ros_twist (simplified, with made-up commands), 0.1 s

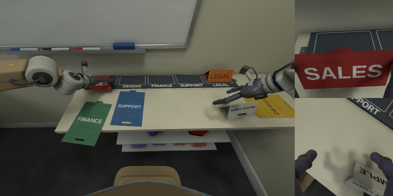R 428 -342 865, 40 29 -87, 58 -81 0, 93, tips 0 -55 146, 0 55 147. L 583 279 832, 78 1 -62, 1 -100 0, 126, tips 0 81 141, 0 -85 139. Base. Head 0 50. Camera 112 0 1238, 64 0 -77, 0 -100 0

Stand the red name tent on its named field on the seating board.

right_twist: {linear: {x: 0.000, y: 0.000, z: 0.000}, angular: {x: 0.00, y: 0.00, z: 0.00}}
right_gripper: {position: 0.093}
right_thumb: {thumb_x: 0.000, thumb_y: 0.000, thumb_z: 0.000}
right_index: {index_x: 0.000, index_y: 0.000, index_z: 0.000}
left_twist: {linear: {x: 0.138, y: 0.000, z: 0.002}, angular: {x: 0.00, y: 0.00, z: 0.00}}
left_gripper: {position: 0.126}
left_thumb: {thumb_x: 0.000, thumb_y: 0.000, thumb_z: 0.000}
left_index: {index_x: 0.000, index_y: 0.000, index_z: 0.000}
cmd_vel: {linear: {x: 0.000, y: 0.000}, angular: {z: 0.00}}
head: {pan: 0.00, tilt: 0.00}
